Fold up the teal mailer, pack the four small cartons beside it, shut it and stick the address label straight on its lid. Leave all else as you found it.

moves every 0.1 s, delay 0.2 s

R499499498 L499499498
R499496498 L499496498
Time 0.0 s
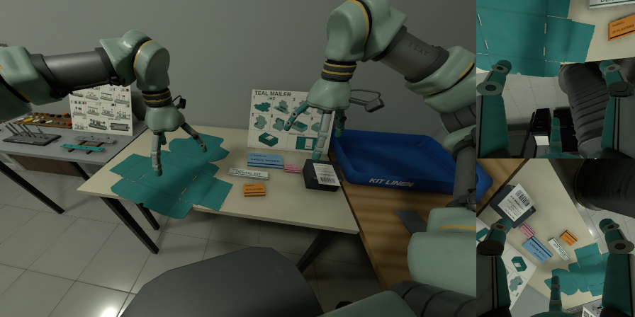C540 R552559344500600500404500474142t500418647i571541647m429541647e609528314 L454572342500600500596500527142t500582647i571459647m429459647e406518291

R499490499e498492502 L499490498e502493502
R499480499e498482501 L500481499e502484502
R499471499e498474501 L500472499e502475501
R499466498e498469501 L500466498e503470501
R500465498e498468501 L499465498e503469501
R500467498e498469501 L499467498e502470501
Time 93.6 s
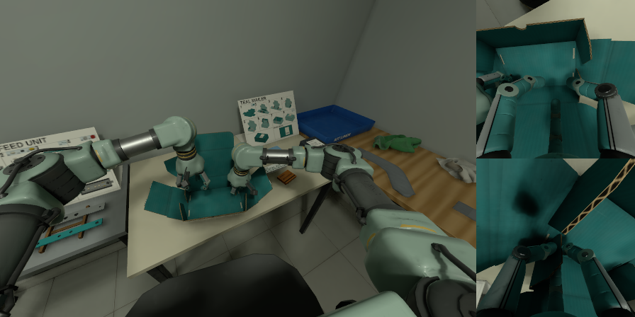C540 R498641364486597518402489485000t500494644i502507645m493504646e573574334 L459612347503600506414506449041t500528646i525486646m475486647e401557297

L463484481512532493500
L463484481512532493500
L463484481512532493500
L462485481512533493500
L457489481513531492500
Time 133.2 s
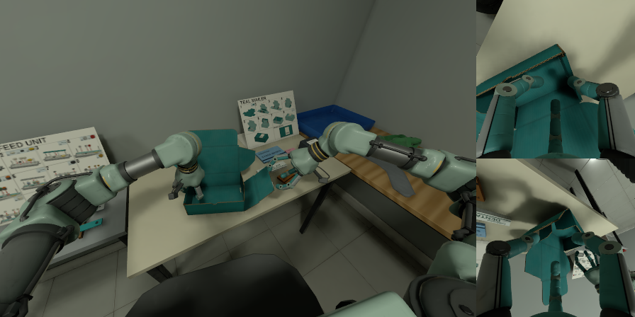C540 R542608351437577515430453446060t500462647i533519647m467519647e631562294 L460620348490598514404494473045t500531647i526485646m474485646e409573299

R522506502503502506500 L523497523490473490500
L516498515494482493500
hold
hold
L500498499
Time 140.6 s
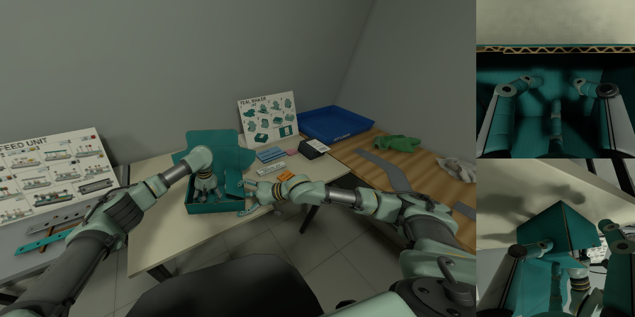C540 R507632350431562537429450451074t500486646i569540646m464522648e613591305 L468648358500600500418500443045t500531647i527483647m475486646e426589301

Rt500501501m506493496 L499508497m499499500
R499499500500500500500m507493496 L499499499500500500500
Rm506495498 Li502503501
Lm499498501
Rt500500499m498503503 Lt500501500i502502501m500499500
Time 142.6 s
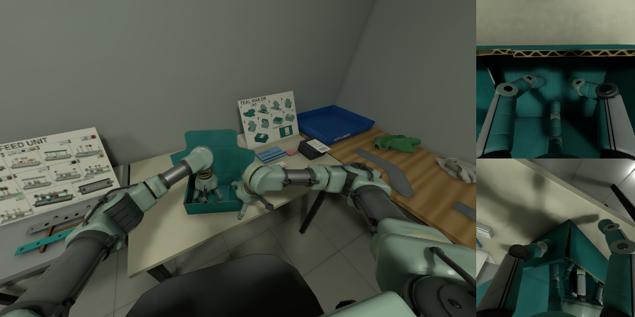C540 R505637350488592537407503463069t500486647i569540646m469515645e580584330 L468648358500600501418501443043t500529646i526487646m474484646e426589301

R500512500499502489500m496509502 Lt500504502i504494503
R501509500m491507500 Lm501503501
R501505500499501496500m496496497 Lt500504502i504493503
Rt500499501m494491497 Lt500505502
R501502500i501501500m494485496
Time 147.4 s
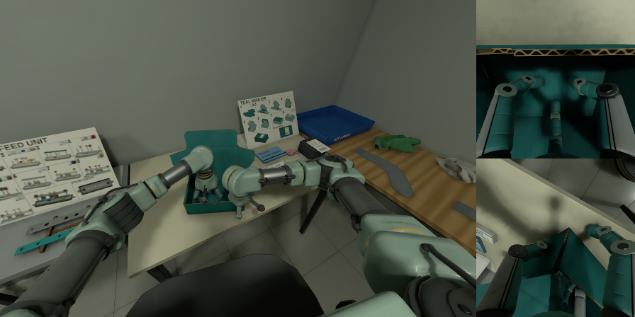C540 R504642350506593536408519466060t500485648i553531647m468518647e570583333 L468648358500600501418500443046t500531647i526484647m474484647e426589301

R501499501i496497500 Lt500502500m499500500
R501498501i496497500
Rt500502499i495498500
R500498502i495498500 Lt500501501m500500501
Ri495498500
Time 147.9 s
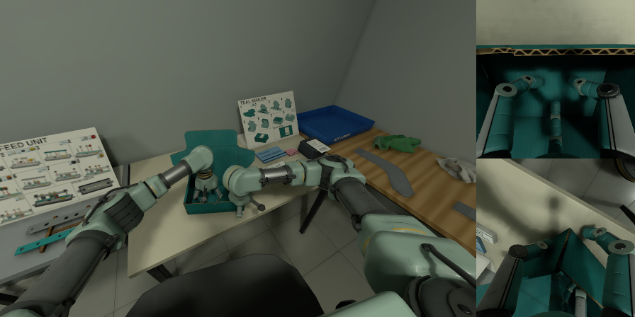C540 R505642350506593536408519466054t500486647i547527647m468519647e571582333 L468648358500600500418500443046t500531646i526485646m474484646e426589301

R500498502i496497500
R499497501i496497500 Lm500501501
R499497501i496497500 Lt500501501
R499497501i496497500 Li504499502m500501500
R499498501i496498500
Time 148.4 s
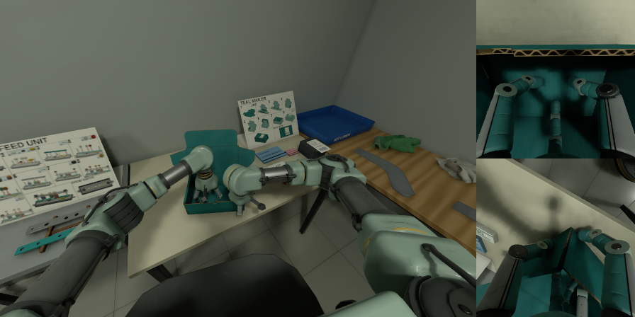C540 R505641351506593536408519466049t500486647i541523647m469520647e571582333 L468648358500600501418500443046t500531647i526484647m474484647e426589301

R499498501i496498500 Lt500500501
R499498501i496498500
R499498502t500512494i485492497m514489495 Lt500500501m500502500
R499497502t500524486i469483489m530481485 Lt500501500
Rt500533477i457475477m540475473 Lt500501500
R499496502m532479478 Lt500500499i504500502
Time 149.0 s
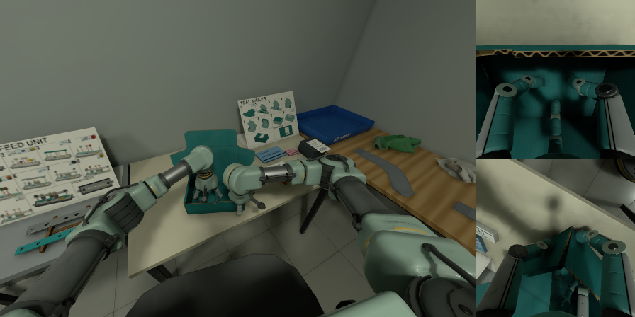C540 R505641351506593536408519466041t500487646i537521647m473517646e571582333 L468648358500600500418500443045t500530647i526484647m474485647e426588301

Rt500531477m527478481
R499496502m523476484 Lt500499500
Ri461477478m522476484
Li505500503
Ri462476478m521475484
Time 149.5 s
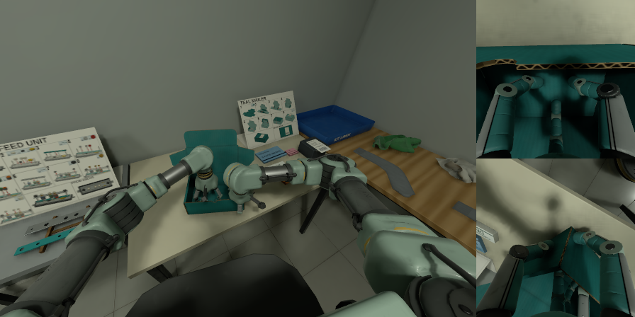C540 R505641352505593536408518466034t500488646i534519646m482518643e571582332 L468648358500600501418501443045t500531646i525484646m473486646e426589300

Lm501500501
Lm501499500
Rt501532476i462476477m520474484
Li506500502
R499496501500500501500t501532476m519473484 Lm501499500
R500496500500500503500t501532476 Li507501502m501499500
R500496500500501505500t501532475i463476478m519472485
R500496499500501506500t502533475m518472485
R500496498500501507500t502533475
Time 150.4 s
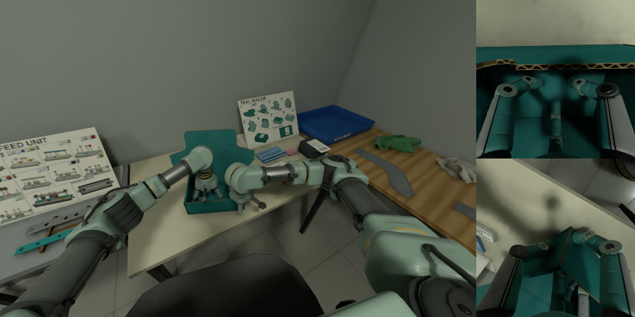C540 R505641351503594535408516465034t500488646i534518646m482517643e572582332 L468648357500600501418501443044t500530646i525484646m474485646e426589300

R500496498500501507500t502533475i463477478
R500496497500501507500t502533475m516472485
R500496497500501507500t502532475 Li507501503
R500495497499500507500t502532475m514477486 Lt500499501
R500495497499500507500t503531477i465478477m515483488
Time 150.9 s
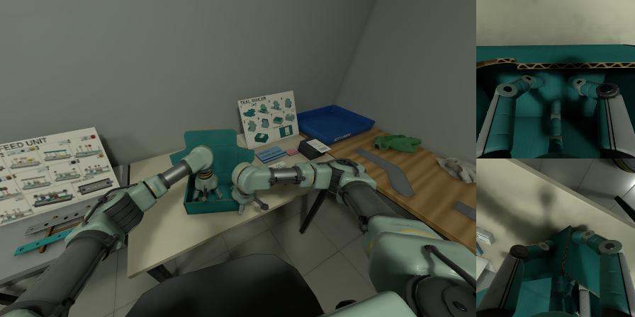C540 R505641351494594535406507466021t500493644i530514645m485507642e578585329 L468648357500600500418500443044t500530646i525485646m474485646e426589300

R500495497500500507500t503532477 Li508500503
R500495497500500508500t503532476
R500495496500500508500t503531476m517480486 Lt500499500m499500500
R500495497500500508500t503531475m517479485 Li508499502
R500495496500500508500t503531476
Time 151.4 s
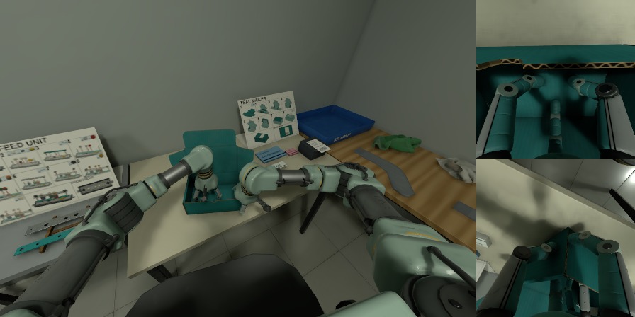C540 R505641350485593533406497465022t500494644i530513644m484510644e584586327 L468647357500600500418500443044t500531647i526486647m474484647e426588300

R500495497500501507500t503531476
R500496497500501506500t503530476m517478484 Li508498503
Rt503530476 Lt500498500i507497503
R499496498t503530476i464480477m517477484
Rt503529476 Li507496503m499501500
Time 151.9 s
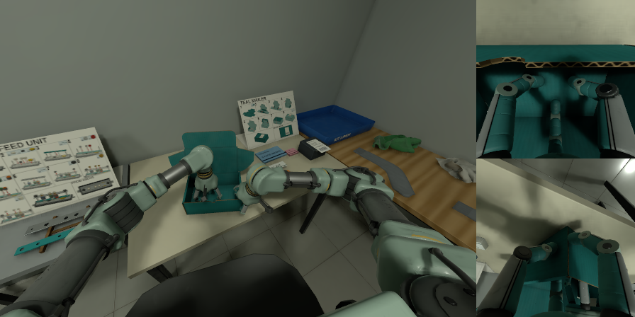C540 R505641349478592533407489466022t500495644i530512644m484511645e588588324 L468647357500600500418500443045t500531647i527487646m474485646e426588301

Rt503529477m516476484 Lt500498499
Rt504529476
Rt504530476 Lt500497499i507495503m499500501
Rt504530476i464481477 Lm499500501
Rt503525482i470484483m515481487
R499497499t501510494i487493495m506493496 Lt500499500i507493503
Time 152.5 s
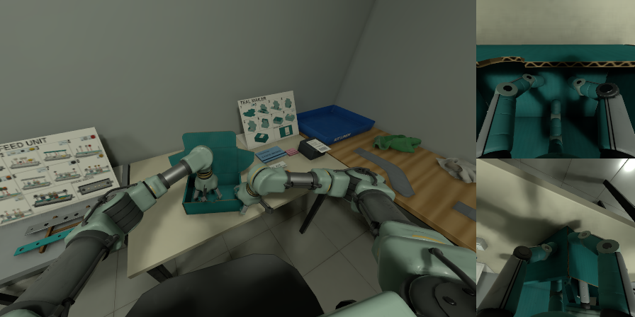C540 R505641349477592532407489466022t500495644i530512644m484511645e588588324 L468648357500600500418501443043t500529646i527487646m474485646e426589300

R499498499t500499500i501500500m499500500
R499500499t500498500i502501500m498501500 Li506492504
R500500498500500500500t500498499i502502500m496501500 Lt500501501
R500502499t500498499i502503500m496502500
R500502499t500483500i507507501m491504501 Li506492504m498500501
